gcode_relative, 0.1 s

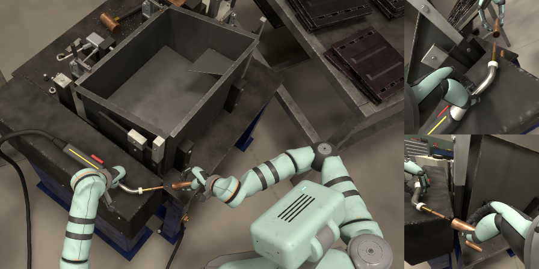R 447 162 807, -4 56 -83, 100 7 0, 13, tips 13 26 104, 17 52 105, 4 51 105. L 473 364 801, 0 0 -100, -74 67 0, 8, tips 12 -28 104, 17 -48 105, 2 -49 105. Camera 36 332 1982, 44 -19 -88, -16 -98 14

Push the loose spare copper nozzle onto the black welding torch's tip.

T1 G91 G1 X0.3 Y5.3 Z-0.7 A0.0 B0.0 C0.0 S0.0
T2 G91 G1 X0.0 Y0.0 Z0.0 A0.0 B0.0 C0.0 S0.0
